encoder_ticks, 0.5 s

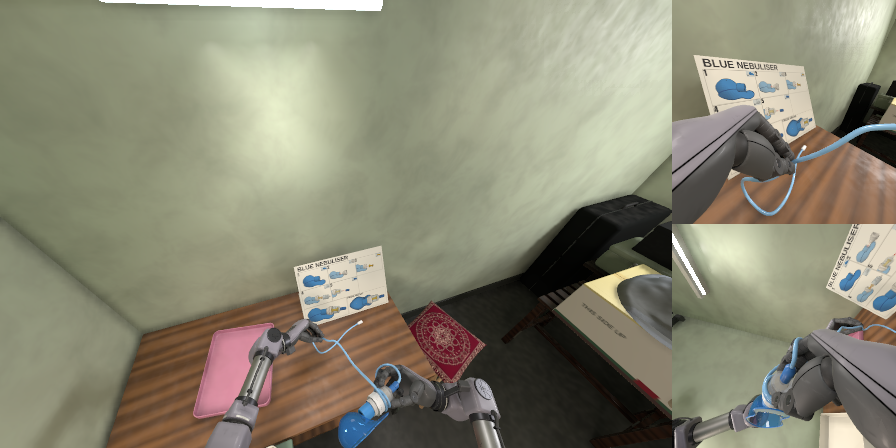R joints 12 12 72 118 -96 15, 409 -102 369, -57 70 43, 75 66 -9, 27, tips 13 29 124, 23 71 125, 5 72 126, -12 43 56, -28 40 51. L joints 27 1 49 63 -44 -25, 612 109 163, 4 -72 -70, -99 5 -11, 0, tips 15 -39 126, 21 -53 126, 5 -51 127, -11 -47 122, -28 -49 110. Torso joints 704. Base. Head 6 40. Camera 245 9 1028, 76 8 -64, 10 -99 0
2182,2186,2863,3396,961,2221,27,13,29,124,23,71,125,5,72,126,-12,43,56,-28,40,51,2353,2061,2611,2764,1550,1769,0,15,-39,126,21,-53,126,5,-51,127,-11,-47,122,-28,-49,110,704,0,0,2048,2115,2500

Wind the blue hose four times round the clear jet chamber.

2249,2214,2923,3577,1088,2160,13,21,73,101,21,48,117,5,46,115,-12,43,56,-28,40,51,2376,2023,2628,2867,1501,1846,0,17,-59,118,20,-43,122,5,-43,123,-10,-47,122,-29,-49,110,704,0,0,2048,2114,2500
